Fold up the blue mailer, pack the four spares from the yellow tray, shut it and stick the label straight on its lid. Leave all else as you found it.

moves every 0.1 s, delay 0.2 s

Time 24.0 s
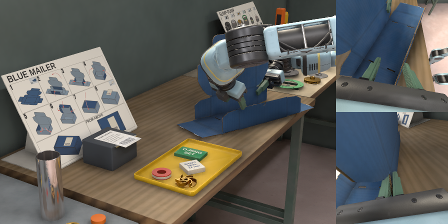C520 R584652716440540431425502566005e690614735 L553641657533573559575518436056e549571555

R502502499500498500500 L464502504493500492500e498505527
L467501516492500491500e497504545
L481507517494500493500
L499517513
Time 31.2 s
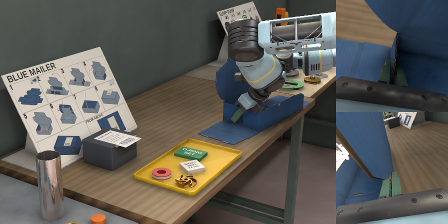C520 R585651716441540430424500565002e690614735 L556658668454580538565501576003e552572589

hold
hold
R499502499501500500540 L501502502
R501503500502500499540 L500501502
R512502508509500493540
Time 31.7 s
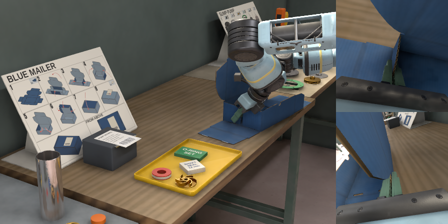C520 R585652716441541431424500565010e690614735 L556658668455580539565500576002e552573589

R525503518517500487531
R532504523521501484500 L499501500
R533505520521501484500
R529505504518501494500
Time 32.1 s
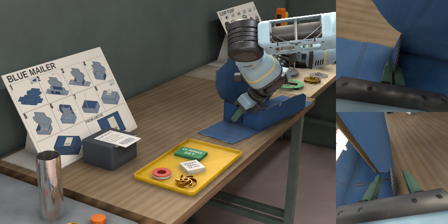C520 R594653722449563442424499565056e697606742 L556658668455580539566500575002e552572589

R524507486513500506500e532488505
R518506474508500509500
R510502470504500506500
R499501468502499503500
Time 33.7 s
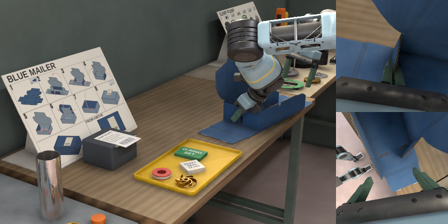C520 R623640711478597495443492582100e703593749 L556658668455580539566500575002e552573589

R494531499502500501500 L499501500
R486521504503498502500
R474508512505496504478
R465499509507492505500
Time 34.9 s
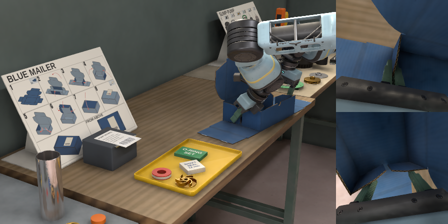C520 R601653708480597517427474563078e677604740 L556658668455580539566500575002e552572589

hold
hold
L500500501
R500501499499501501500 L499497501500501501500
R500501496496502504500e507499503 L498484500495502506500
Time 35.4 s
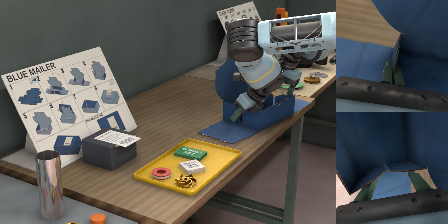C520 R601653708481597517427474563078e677605740 L556658668455580539566500575002e552572589

R501502493492504507500 L498468500489503511500
R504502493490505509500 L500460503486503514500e506465527
R505503494489505509500 L503460505486504514500e509465530
R504503494489504509500 L504461506486504514500e513469530
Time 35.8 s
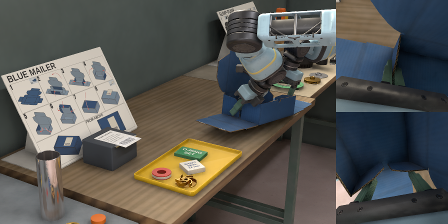C520 R602654706473596510432474569078e683605741 L555647668445578530567519572002e553563595

R504504494489503510500 L507462507485503515500e516473531
R504503494490503510500 L509463508486503515500e519474532
R505506494490504510500 L512466509486503515500
R504505494491504510500 L513466511486504516500
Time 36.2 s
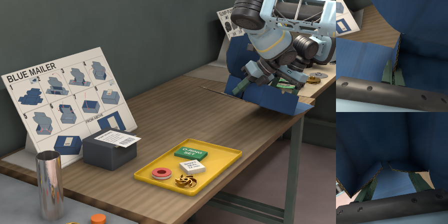C520 R604655704460591497439476576078e694606742 L557632670431570518563547561002e559551608

R504506493491504510500 L516469513486504516500
R503506492491503510500 L518471514486503516500
R505503493489506509479 L518474513488503515500
R517484500480519506500 L512485508493502509500e521492519
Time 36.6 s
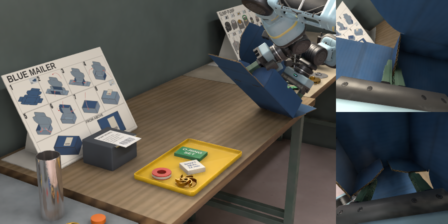C520 R605658701446583488447477582078e705607741 L564618676417555508552572546002e570544621

R530467508469532501500 L504495502497501504500e510494508
R539475517465537499500 Le503500503
R542495524466537498500 L500500499
R537504525471533498500
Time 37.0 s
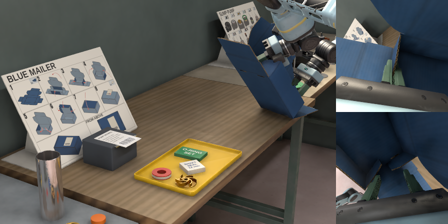C520 R617649704435574482486512598057e724598742 L567614678413549507548578541002e575542626

R530506521477527498500
R526508518479524498500
R524508518481522499500
R521508514485518499500e511478500
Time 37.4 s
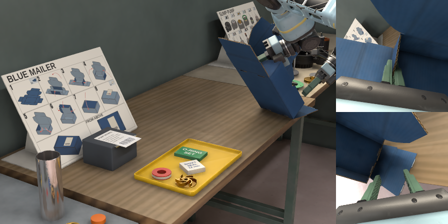C520 R631651714429569485528547584057e738583742 L567614678413549507548578541002e575542626

R518508511487514499500e508483500
R517508510488513499500
R517509510488514499500
R516508510488514499500
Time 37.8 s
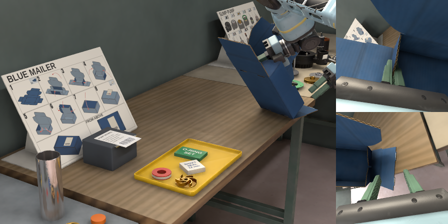C520 R640654719426566487545563563057e743576741 L567614678413549507548578541002e575542626

R517520505490511500500
R517539495494507501500
R507547486496503502500
R492542480497501503500
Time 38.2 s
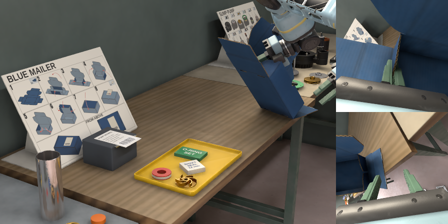C520 R647664721424565490554570546057e750582734 L567614678413549507548578541002e575542626

R480534478
R475529476499500501500
R477511479499500501500
R484484485
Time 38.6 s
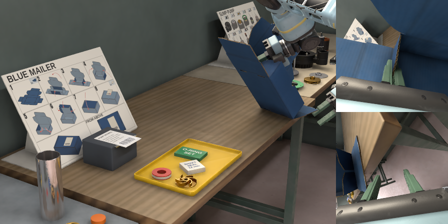C520 R640680711422562489552574543057e746602726 L567614678413549507547578541002e575542626

R488466489
R489461491
R489464491498499502500 L495506497503500497500
R489471492497499504500 L487516489507500491500
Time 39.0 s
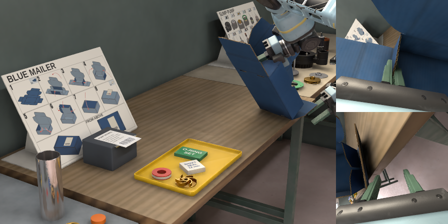C520 R634669706422561489552574543056e745603726 L567614677413548507547579540002e575542626

R489476493496500505500 L480524483511499487500
R489479493495500506500 L478528482512500486500
R489482493495500506500 L479530482512500485500e471511461
R489485494495500506500 L481532483512499485500e474513460
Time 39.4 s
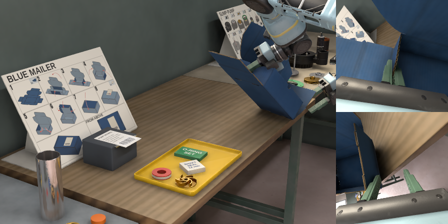C520 R629658703418555485546580538057e745601728 L559623672423562515560563550002e563546614

R489487494495500506500 L483533486513500486500e478518461
R488488493496500505500 L485536488513500486500e481523461
R487488492496500505500 L487537489512500485500e485526464
R486489492495500506500 L489538491512500485500e487530462
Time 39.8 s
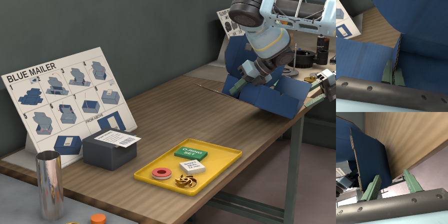C520 R624652700414547482540586533057e743603727 L552638665439574528571536560002e553553596

R483491490495500506500 L492538493513500485500e491540459
R478493488496500505500 L493539495513500485500e495541461
R481496489497500503500 L496530496510500489500e499529474
R491499494 L499514499505500495500
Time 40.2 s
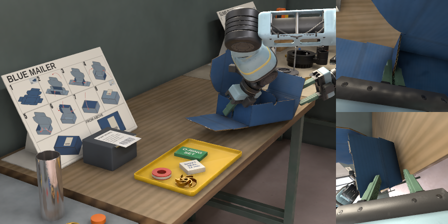C520 R616648695410539479533591527057e739610725 L547655662458580543576506564002e549568579

R499500499500500501500
L501501501
hold
R496499500
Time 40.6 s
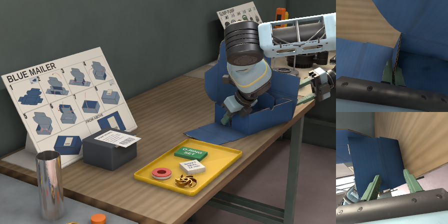C520 R614647694410537478531591526057e737612724 L547658662461580546576500565002e549571576

R485497499501500498500 L499501501
R474493498503499496505e472511508
R469489496504499495500e466513507 L499500501
R470489495506500493500e463514504
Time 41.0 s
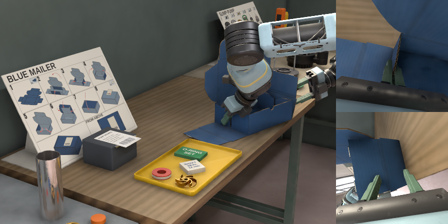C520 R608646693411540479533590528059e731615725 L547658662461580546576500565002e549572576

R474495495511500487500e455515503
R477501496516500481500e445514503
R483506495518500479500
R488509495517500479494
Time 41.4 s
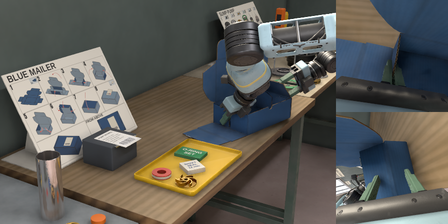C520 R597644692420558486549577541061e712621727 L546658661461580546576500565002e549572576

R494512496517501480500
R497513498517501481493
R497515501519502484500
R496517503520503487491e463502488
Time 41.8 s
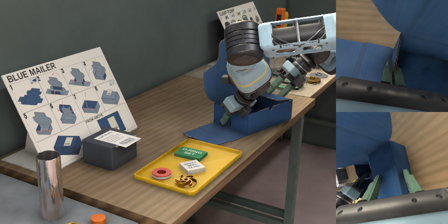C520 R594647691441580505568547557050e691624725 L546658661460580545576501565002e549572576

R496517505521503488500
R497516506520502489500
R498512505513501493500
R500507503505501497497
